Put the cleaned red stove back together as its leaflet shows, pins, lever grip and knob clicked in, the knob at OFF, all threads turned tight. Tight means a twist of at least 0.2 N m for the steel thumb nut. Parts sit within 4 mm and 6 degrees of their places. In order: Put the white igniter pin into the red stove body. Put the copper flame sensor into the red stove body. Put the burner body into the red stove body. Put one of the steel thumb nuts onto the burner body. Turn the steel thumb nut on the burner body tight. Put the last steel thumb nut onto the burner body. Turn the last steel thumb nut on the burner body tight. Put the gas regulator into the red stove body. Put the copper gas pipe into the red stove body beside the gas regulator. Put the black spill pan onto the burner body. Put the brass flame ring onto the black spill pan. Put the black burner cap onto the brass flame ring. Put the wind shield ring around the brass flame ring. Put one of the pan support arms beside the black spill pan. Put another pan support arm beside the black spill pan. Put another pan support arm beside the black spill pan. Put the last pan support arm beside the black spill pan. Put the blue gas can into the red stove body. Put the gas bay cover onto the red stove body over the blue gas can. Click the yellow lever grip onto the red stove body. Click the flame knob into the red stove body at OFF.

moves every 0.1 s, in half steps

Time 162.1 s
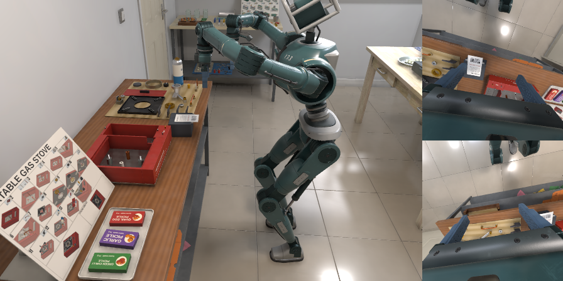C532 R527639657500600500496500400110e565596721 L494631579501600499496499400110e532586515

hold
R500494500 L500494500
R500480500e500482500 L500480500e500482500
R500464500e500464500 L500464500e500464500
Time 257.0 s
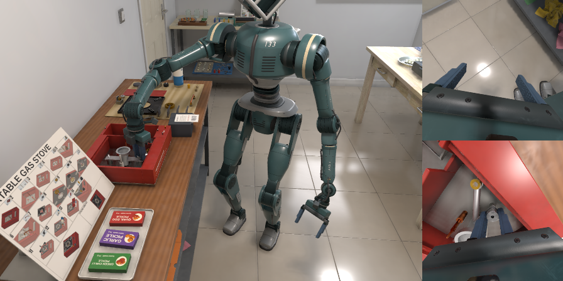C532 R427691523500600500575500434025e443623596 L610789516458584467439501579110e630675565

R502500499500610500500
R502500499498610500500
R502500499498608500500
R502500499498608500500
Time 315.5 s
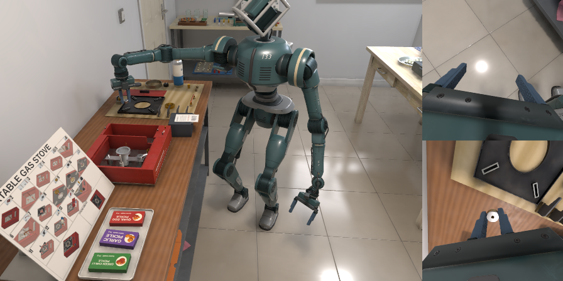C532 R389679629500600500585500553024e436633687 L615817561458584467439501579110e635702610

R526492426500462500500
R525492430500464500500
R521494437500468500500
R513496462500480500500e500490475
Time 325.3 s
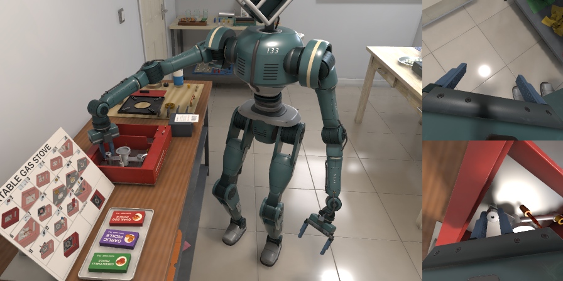C532 R393691526500600500584500555024e435622586 L608789493458584467439501579110e629675543

R500506498500610500500
R500506498500610500500
R500506498500610500500
R500506498500610500500
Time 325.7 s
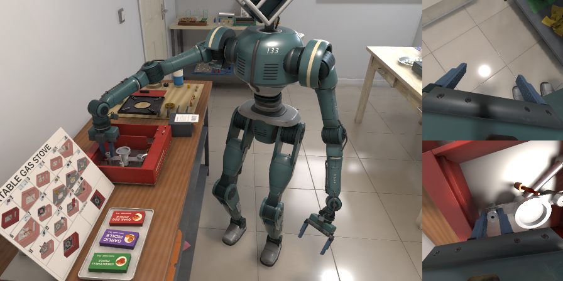C532 R393691526501600500598499479024e436622587 L608789493458584467439501579110e629675543

R499506496500610500500
R499506496500610500500e503500497
R499506496498610501500
R499506498500610502500
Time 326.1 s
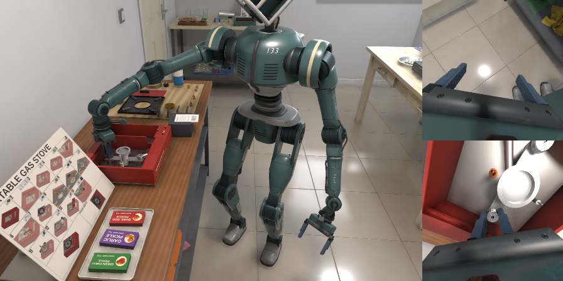C532 R393691526500600500554499416024e436623587 L608789493458584467439501579110e629675543

R499506498500608500500
R499506498500608500500
R497506497500610500500e503500497
R497506497500610500500
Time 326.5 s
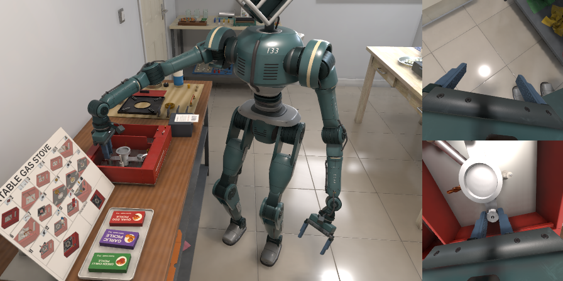C532 R393691526501600500490500401024e436623586 L608789493458584467439501579110e629675543

R497506497500610502500
R497506497500610502500
R497506497500610500500
R496506499500610500500e502500499
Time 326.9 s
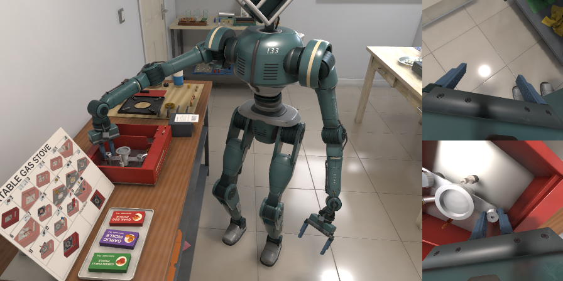C532 R393691526501600500417501445024e436624586 L608789493458584467439501579110e629675543

R496504499500610502500
R496504499500610502500
R496504499500604500500
R498504500500566500500
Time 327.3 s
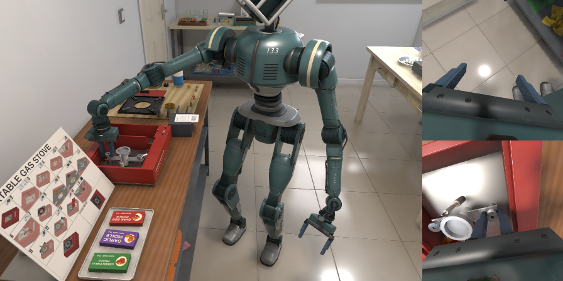C532 R393691526501600500400501509024e437625586 L608789493458584467439501579110e629675543

R498504500500526502500
hold
hold
R498504500500502500510
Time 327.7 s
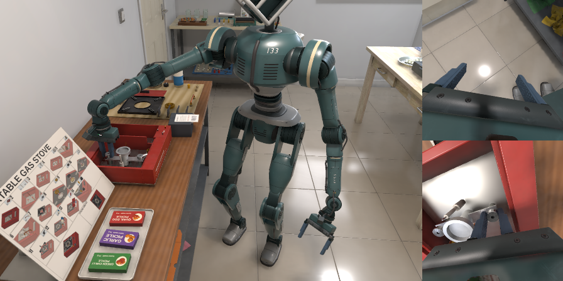C532 R393691526501600499402501520024e436625586 L608789493458584467439501579110e629675543

R498504500500502500509
R498504500
hold
R500500500500492500500
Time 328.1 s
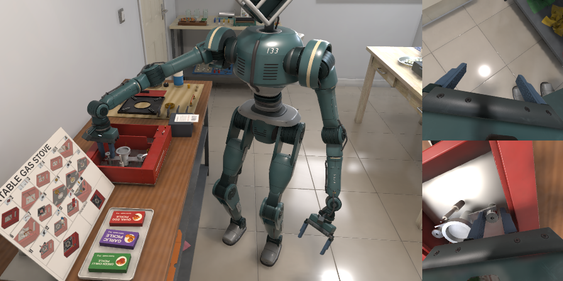C532 R393692526501600499402501520033e437625586 L608789493458584467439501579110e629675543

R500500500500456500500
R500500500500416500500
R500498500500396502500e495492503
R500498500500392502500
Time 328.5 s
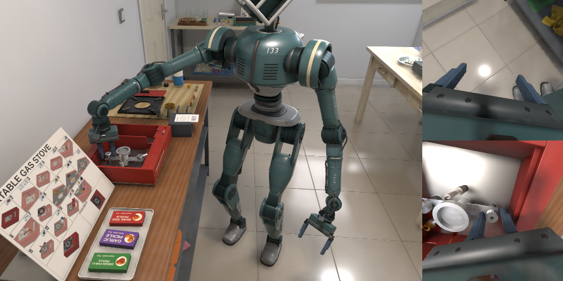C532 R393691526500600499407500462033e436624586 L608789493458584467439501579110e629675543

R500500500500390500500
R500502500500390500500
R500500500500392500500
R500500500502392500500
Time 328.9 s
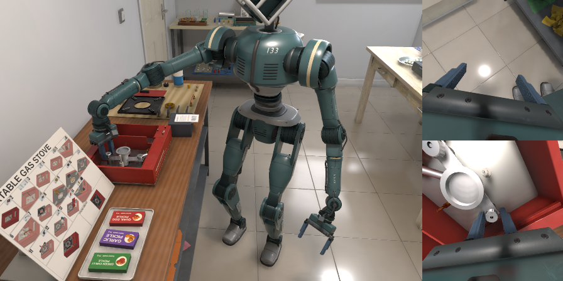C532 R393692526500600499462499408033e436624586 L608789493458584467439501579110e628675542

R500500500502390500500e498492500
R500500500500390500500
R500498502500392500500
R502498500500392500500
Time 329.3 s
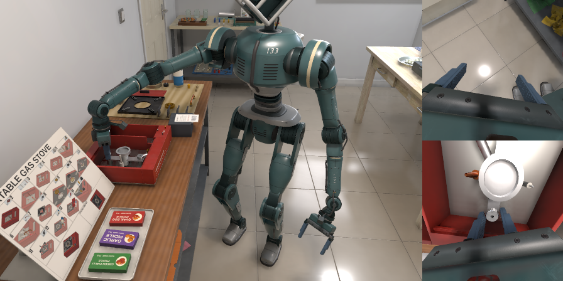C532 R393691526500600499539499408033e436623587 L608789493458584467439501579110e629675543

R502500500502390500500
R500500500502390500500
R500500500502392499500e501492494
R500500500500392498500
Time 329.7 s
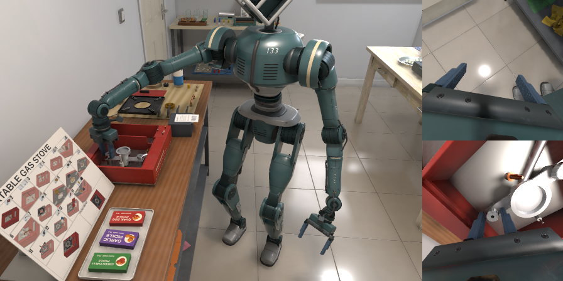C532 R393691526500600500593500463033e436622586 L608789493458584467439501579110e629675543

R500500500500390500500
R500500500500390500500
R500498500500390500500
R500500500500390500500
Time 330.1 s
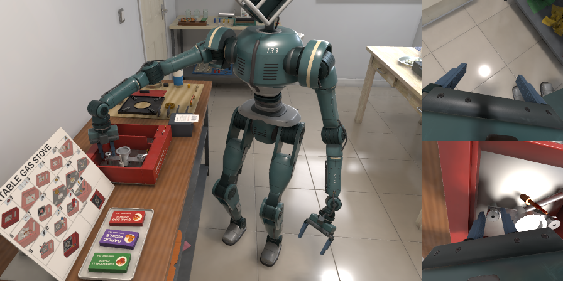C532 R393691526500600500592500540033e436622586 L608789493458584467439501579110e629675543

R500500500502392500500e500492500
R500500500502392500500
R500498500500390500500
R500500500500390500500
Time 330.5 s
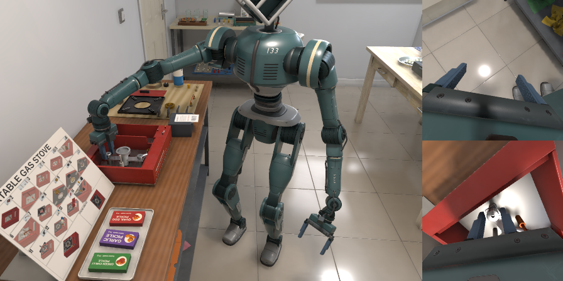C532 R393691526500600500536500593033e435621586 L608789493458584467439501579110e628675543

R500500500500390500500
R500500500500398500500
R500500500500436500500
R500500500500476500500
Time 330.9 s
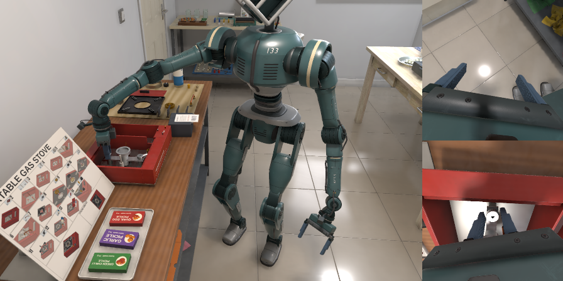C532 R393691526500600500480500598033e435621587 L608789493458584467439501579110e628675543

R500500500500496500500
hold
R500500500500500500467
hold
hold
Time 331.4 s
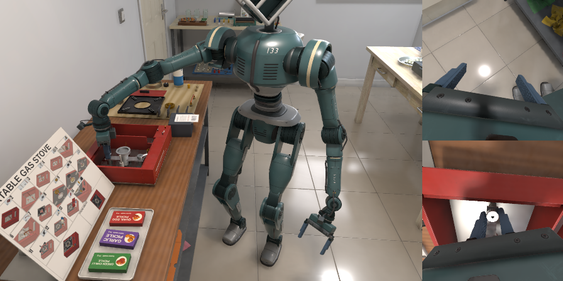C532 R393691526500600500478500598025e435621587 L608789493458584467439501579110e628675543

hold
R500500500500508500500
R500500500500544500500e498494500
R500500500500584500500
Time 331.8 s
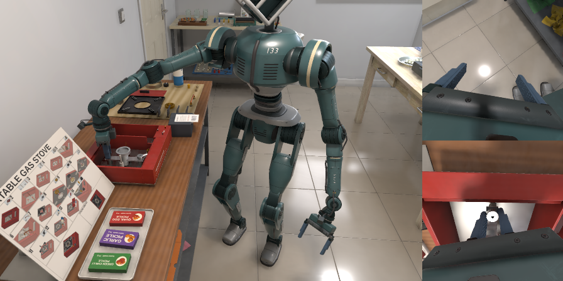C532 R393691526500600500491500600025e435621587 L608789493458584467439501579110e629675543

R500500500500604500500
R500500500500610502500
R500500500500610502500
R500500500498610500500
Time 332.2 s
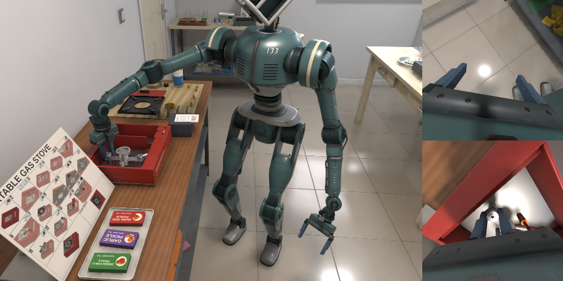C532 R393691526500600500563500578025e435622587 L608789493458584467439501579110e629675543

R500500498498610500500e500498500
R500500498500610502500
R500500498500610502500
R500500500498610501500
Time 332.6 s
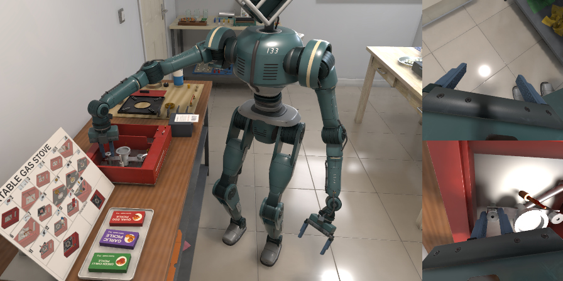C532 R393691526500600500600500510025e435622586 L608789493458584467439501579110e629675543

R500500500500610502500
R500500500500610502500
R500500498500610502500e500498500
R500500500500610502500
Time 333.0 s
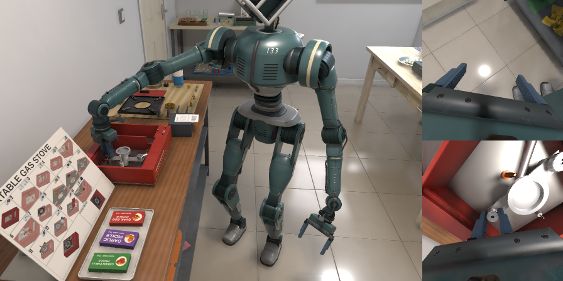C532 R393691526500600500583500444025e436623587 L608789493458584467439501579110e629675543

R500500500500610502500
R498500500500610502500
R500500500500610502500
R500500500500610502500e498498500
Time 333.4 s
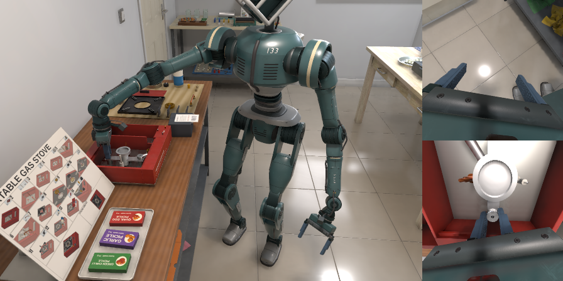C532 R393691526500600500518500402025e436624587 L608789493458584467439501579110e629675543

R500500500500610500500
R500500500498610500500
R500500500498610501500
R500500500500610502500
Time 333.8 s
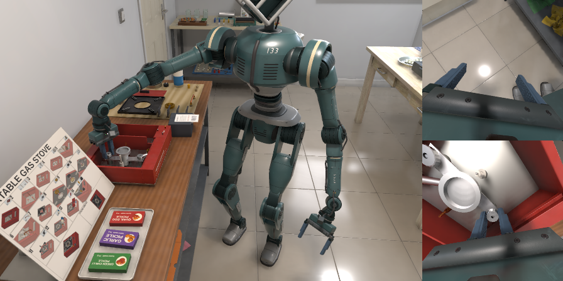C532 R393691526500600500435500424025e436624587 L608789493458584467439501579110e628675543

R500500500500610502500
R500500500500610502500e500500500
R500500500498610501500
R500500500498602501500
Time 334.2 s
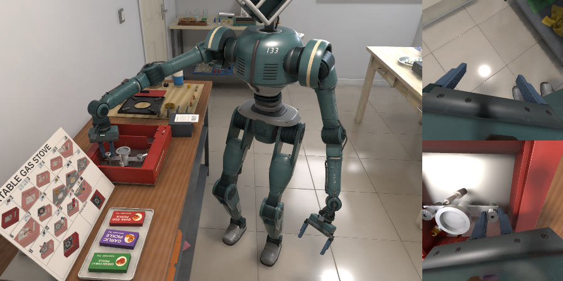C532 R393691526500600500400500494025e436624586 L608789493458584467439501579110e628675542

R500500500500566502500
hold
R500500500500504500500
hold
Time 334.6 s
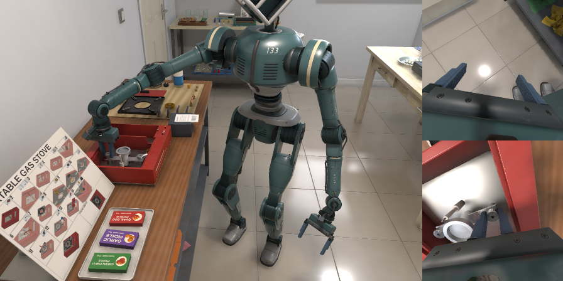C532 R393691526500600500403500523025e436625586 L608789493458584467439501579110e628675542

hold
R500500500500500500510
R500500500500500500509
hold
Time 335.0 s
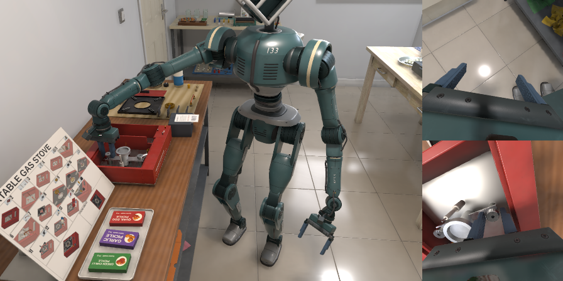C532 R393691526500600500403500523034e436625586 L608789493458584467439501579110e628675542

hold
R500500500500492500500
R500500500500456500500
R500500500500416500500
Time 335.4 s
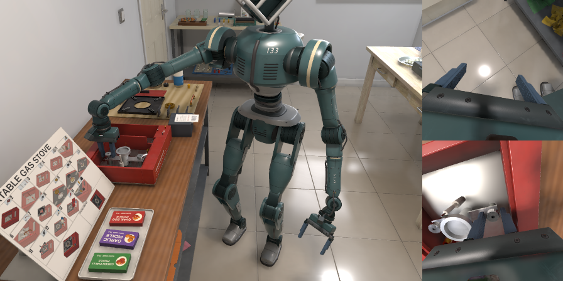C532 R393691526500600500400500502034e436625586 L608789493458584467439501579110e628675542

R498500500502396500500e498492500
R500500500502390500500
R500500500500390500500
R500500500500390500500
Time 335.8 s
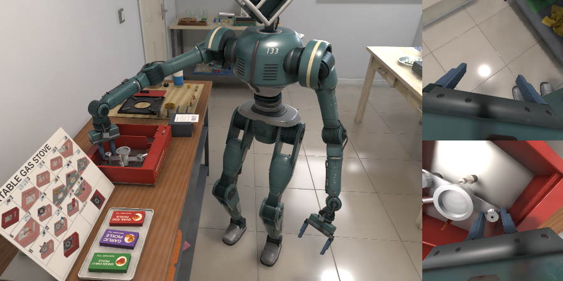C532 R393691526500600500428500431034e436624587 L608789493458584467439501579110e629675543

R500500500500390500500
R500500500500390498500
R500500500502390499500e501492496
R500500498502390500500
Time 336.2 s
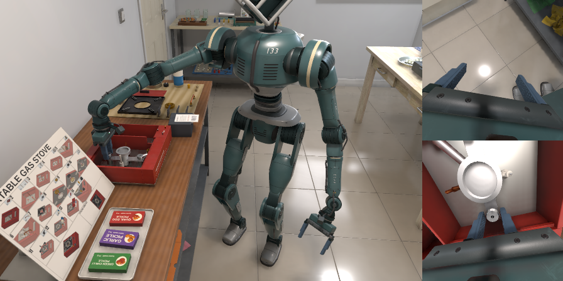C532 R393691526500600500489500401034e436623586 L608789493458584467439501579110e629675543

R500500500500390500500
R500500502500390498500
R500500500500390498500
R500500498500390500500e498492500
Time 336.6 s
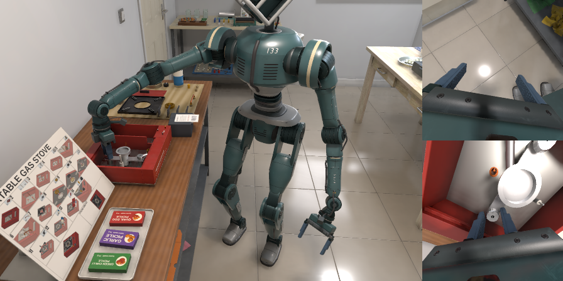C532 R393691526500600500571499429034e436623586 L608789493458584467439501579110e629675543

R500500500500390500500
R500500502502390500500
R500500500502390500500
R500500498500390500500
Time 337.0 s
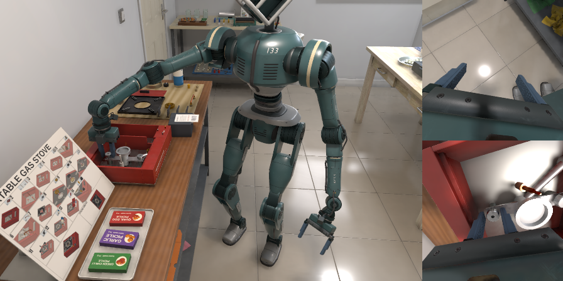C532 R393691526500600500600500501034e436622586 L608789493458584467439501579110e628675543

R500500500500390500500
R500500500500390500500
R500500500502390500500e498492500
R500500500502390500500
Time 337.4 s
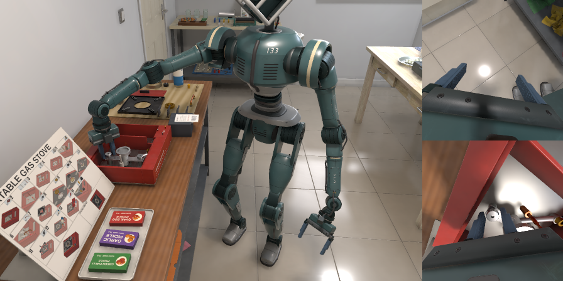C532 R393691526500600500569500572034e435622587 L608789493458584467439501579110e628675543

R500500500500388500500
R500500500500390498500
R500500500502390500500
R500500500500398500500
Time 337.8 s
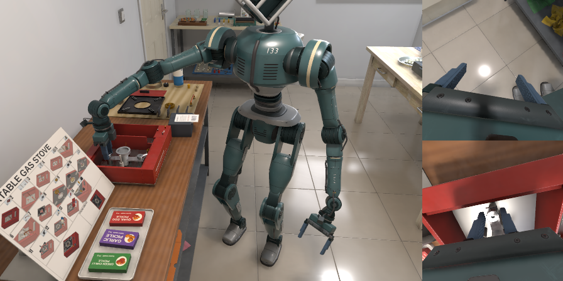C532 R393691526500600500507500600034e435621586 L608789493458584467439501579110e629675543

R500500500500434500500
R500500500500474500500
hold
R500500500
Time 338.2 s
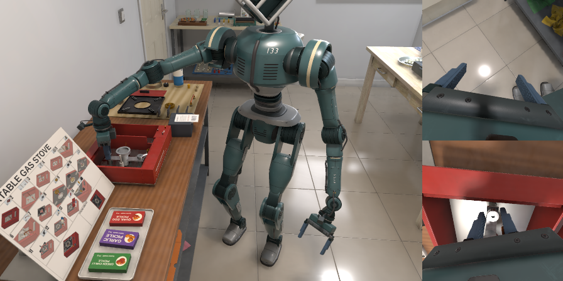C532 R393691526500600500477500597034e435622587 L608789493458584467439501579110e629675543

R500500500500500500466
hold
R500500500
hold
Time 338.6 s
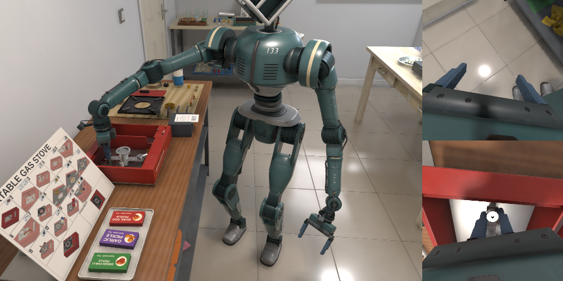C532 R393691526500600500477500597025e435622587 L608789493458584467439501579110e629675543

R500500500500508500500
R500500500500544500500e499494498
R500500500500584500500
R500500500500606500500
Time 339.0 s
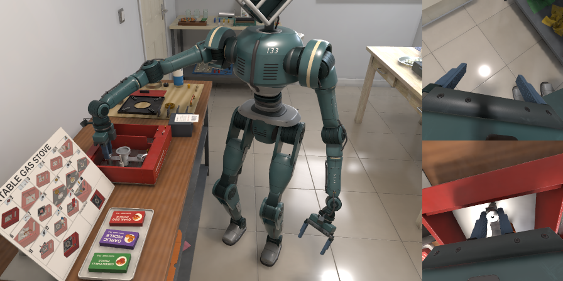C532 R393691526500600500517500599025e435621586 L608789493458584467439501579110e629675543

R500500500500610500500
R500500500498610501500
R500500500498610501500
R500500500500610500500e502498500
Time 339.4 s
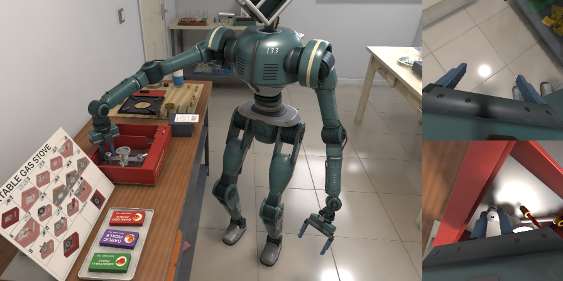C532 R393691526500600500582500557025e435622587 L608789493458584467439501579110e629675543

R500500500500610500500
R500500500498610501500
R500500500498610501500
R500500500500610502500
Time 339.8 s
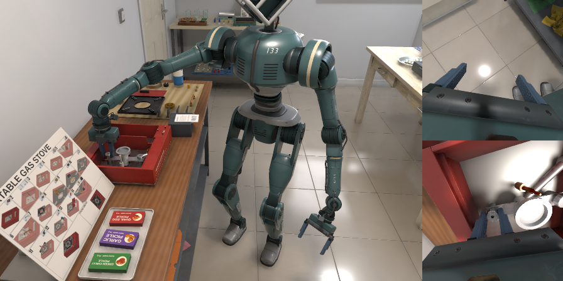C532 R393691526500600500598500481025e436622587 L608789493458584467439501579110e628675543

R500500500500610500500e500498498
R500500500500610502500
R500500500500610502500
R500500500500610502500
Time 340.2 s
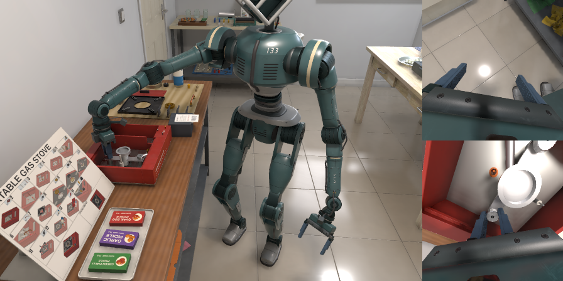C532 R393691526500600500556500417025e436623587 L608789493458584467439501579110e628675543

R500500500500610502500
R500500500500610502500e500500502
R500500500500610500500
R500500500500610500500
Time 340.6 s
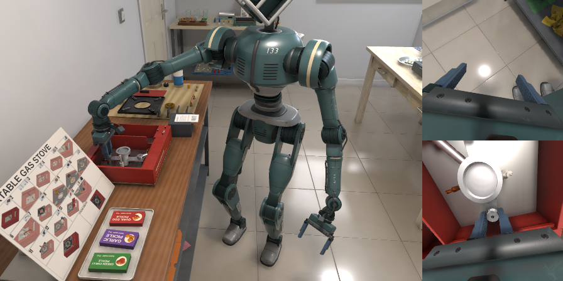C532 R393692526500600500480500402025e436623586 L608789493458584467439501579110e629675543

R500500500498612501500
R500502500498610501500
R500502500498610501500e498498501
R500502500500610502500
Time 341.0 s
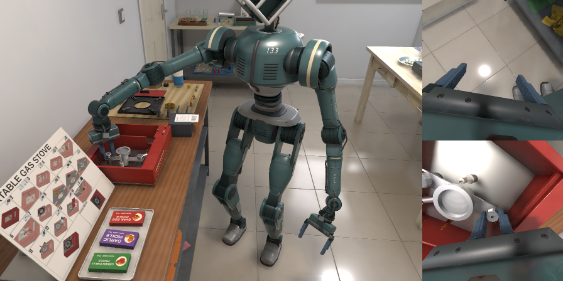C532 R393692526500600500416500446025e436624586 L608789493458584467439501579110e628675542

R500502500498610501500
R500502500498610501500
R500502500500602502500
R500500500500566500500
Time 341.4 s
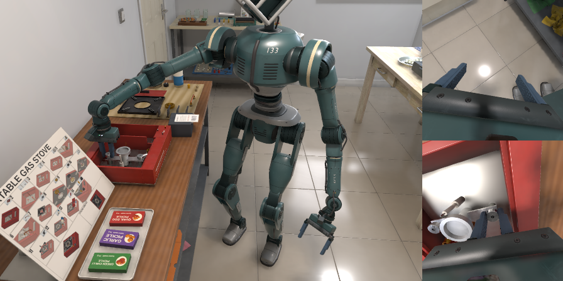C532 R393692526500600500402500517025e436625586 L608789493458584467439501579110e628675542

R500500500500526500500
hold
hold
R500500500500500500510
R500500500500500500509
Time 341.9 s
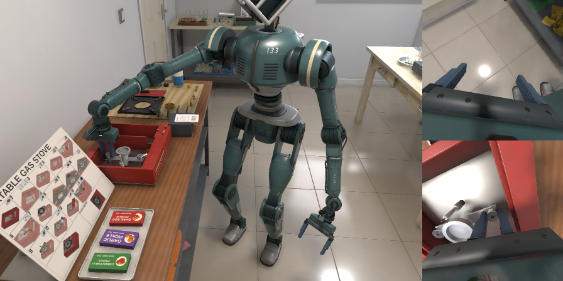C532 R393692526500600500403500522025e437625586 L608789493458584467439501579110e628675542

hold
hold
R500500500500492502500
R500500500500456500500
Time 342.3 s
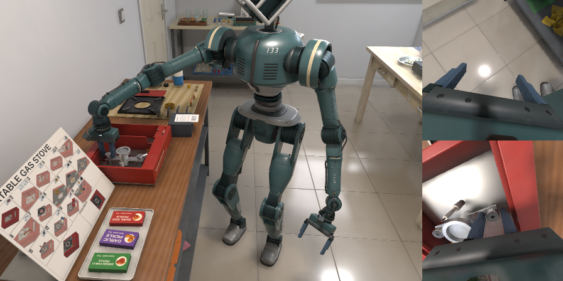C532 R393692526500600500402500520034e436625587 L608789493458584467439501579110e628675542

R498500500500416500500
R500500498500394500500e496492501
R500500500502390500500
R500500500502390500500
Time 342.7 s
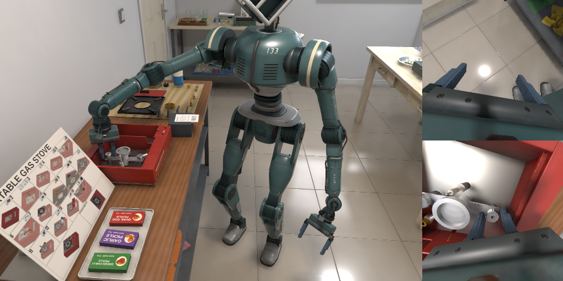C532 R393692526500600500407500463034e436624587 L608789493458584467439501579110e629675543

R500500500500390498500
R500500500500390498500
R500500500500390500500
R500500500500390500500
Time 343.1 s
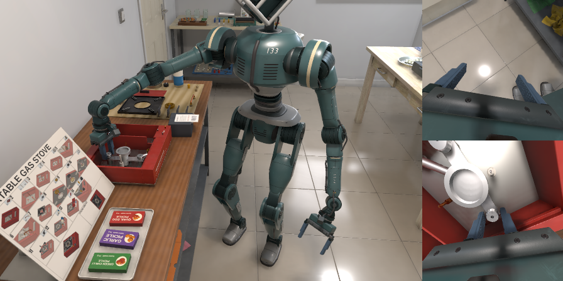C532 R393692526500600500471500404034e436624587 L608789493458584467439501579110e629675543

R500502500502392500500e499492498
R500500500502390500500
R500500500500390500500
R500500500500390498500
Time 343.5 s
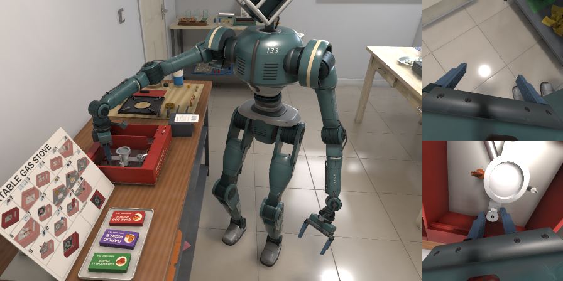C532 R393692526500600500547500412034e436623587 L608789493458584467439501579110e628675542

R500500500502390499500
R500498498502390500500
R500500500500390500500e497492503
R500500502500390500500
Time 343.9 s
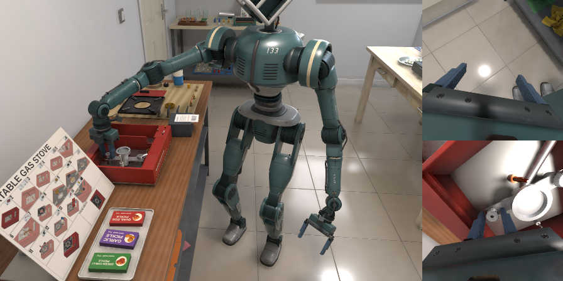C532 R393692526500600500593500463034e436622586 L608789493458584467439501579110e628675543

R500500502502390500500
R500500498502390500500
R500500498500390498500
R500500500500390498500
